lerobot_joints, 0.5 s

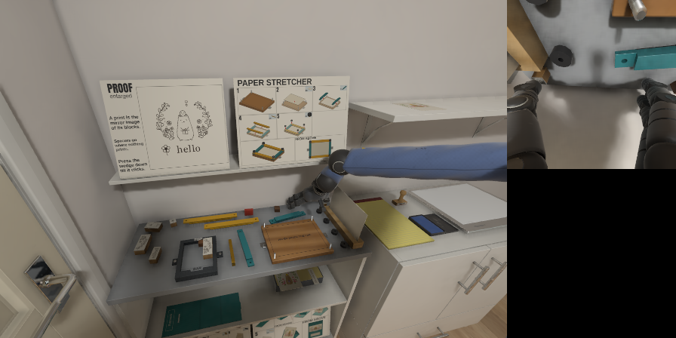R joints 107 65 -120 110 -51 -28 46, 838 -498 36, 57 -13 -81, 16 99 -4, 152, tips 0 -93 176, 15 91 178, -15 90 178. Torso joints 599. Base. Head -16 28. Camera 143 -32 643, 85 -23 -47, -27 -96 0
{"j1.pos": 106.7, "j2.pos": 65.0, "j3.pos": -120.4, "j4.pos": 109.6, "j5.pos": -51.4, "j6.pos": -27.7, "j7.pos": 46.0, "grip.pos": 100, "thumb_x.pos": 0.0, "thumb_y.pos": -92.8, "thumb_z.pos": 176.0, "index_x.pos": 15.2, "index_y.pos": 90.6, "index_z.pos": 178.4, "middle_x.pos": -15.2, "middle_y.pos": 90.4, "middle_z.pos": 178.3, "t1.pos": 599.0, "forward.pos": 0.0, "left.pos": 0.0, "turn_left.pos": 0.0, "pan.pos": -15.5, "tilt.pos": 27.8}

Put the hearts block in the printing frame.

{"j1.pos": 106.3, "j2.pos": 65.3, "j3.pos": -118.9, "j4.pos": 109.9, "j5.pos": -50.8, "j6.pos": -25.0, "j7.pos": 47.6, "grip.pos": 100, "thumb_x.pos": 0.0, "thumb_y.pos": -90.9, "thumb_z.pos": 177.0, "index_x.pos": 15.2, "index_y.pos": 90.5, "index_z.pos": 178.4, "middle_x.pos": -15.2, "middle_y.pos": 90.3, "middle_z.pos": 178.4, "t1.pos": 599.0, "forward.pos": 0.0, "left.pos": 0.0, "turn_left.pos": 0.0, "pan.pos": -15.5, "tilt.pos": 27.8}
